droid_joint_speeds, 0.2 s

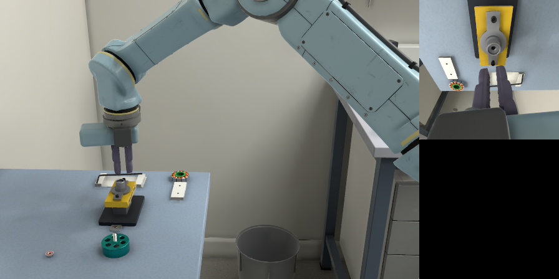R joints 45 51 21 77 -37 66 -141, 572 -345 84, 0 0 -100, 98 21 0, 10. Torso joints 534. Base. Camera 360 487 502, 6 -92 -40, -100 -6 -1

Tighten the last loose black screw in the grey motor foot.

[-0.01, 0.05, -0.01, 0.01, 0.00, -0.08, 0.05, 0.86, 0.000, 0.000, 0.000, 0.00]
